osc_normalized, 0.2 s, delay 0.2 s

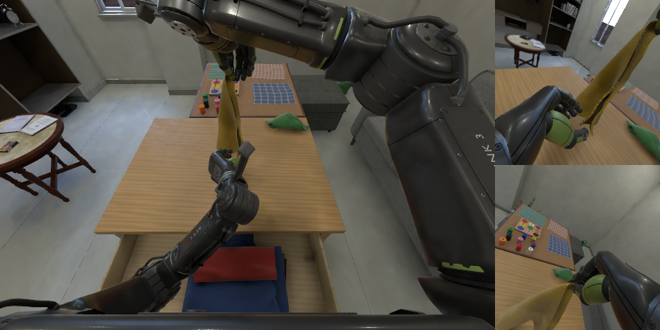R 562 37 1130, 24 -9 -97, 90 -36 26, 0, tips 14 45 122, 22 51 126, 4 45 124, -13 47 121, -28 49 110. L 470 36 932, 78 -37 -51, -44 -90 -1, 30, tips 15 -24 125, 21 -69 126, 4 -70 126, -12 -70 122, -27 -72 109. Base. Head 0 50. Camera 99 0 1334, 64 0 -77, 0 -100 0

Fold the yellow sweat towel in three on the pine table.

[0.000, 0.000, 0.000, 0.000, 0.000, 0.000, 1.00, 0.000, 0.000, 0.000, 0.000, 0.000, 0.000, 0.000, 0.000, 0.000, 0.000, 0.000, 0.000, 0.000, 0.000, 0.000, 0.069, 0.004, -0.036, 0.000, 0.000, 0.000, 0.37, 0.000, 0.000, 0.000, 0.000, 0.000, 0.000, 0.000, 0.000, 0.000, 0.000, 0.000, 0.000, 0.000, 0.000, 0.000, 0.000, 0.000, 0.000, 0.000, 0.000]
